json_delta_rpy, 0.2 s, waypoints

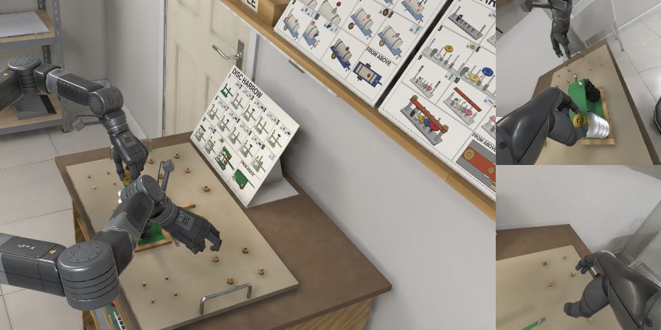R 562 -242 152, 29 30 -91, 71 -71 0, 69, tips 15 5 124, 24 89 125, 6 89 125, -10 41 66, -21 39 60. L 482 50 151, -1 1 -100, -35 94 1, 10, tips 16 -29 124, 15 -65 125, 7 -44 64, -10 -41 57, -21 -41 52. Base. Camera 64 -1255 1157, 43 70 -56, 88 -46 9

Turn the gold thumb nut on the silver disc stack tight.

{"right": {"position": {"x": 0.3, "y": 0.1, "z": -0.1}, "thumb": {"thumb_x": 0.2, "thumb_y": -0.3, "thumb_z": -0.1}, "middle": {"middle_x": 0.1, "middle_y": -0.2, "middle_z": 0.1}, "ring": {"ring_x": 0.0, "ring_y": 0.0, "ring_z": -0.1}, "little": {"little_x": 0.1, "little_y": 0.4, "little_z": -0.6}}, "left": {"position": {"x": 1.9, "y": 0.6, "z": -0.1}, "rotation": {"roll": -0.3, "pitch": -0.4, "yaw": -24.5}, "grip": 0.00, "thumb": {"thumb_x": -1.6, "thumb_y": -11.1, "thumb_z": -3.0}, "index": {"index_x": 1.5, "index_y": 10.2, "index_z": -2.8}, "middle": {"middle_x": 0.0, "middle_y": -0.7, "middle_z": -0.8}, "ring": {"ring_x": -0.9, "ring_y": -0.3, "ring_z": -1.1}, "little": {"little_x": 0.1, "little_y": -0.6, "little_z": -1.1}}}
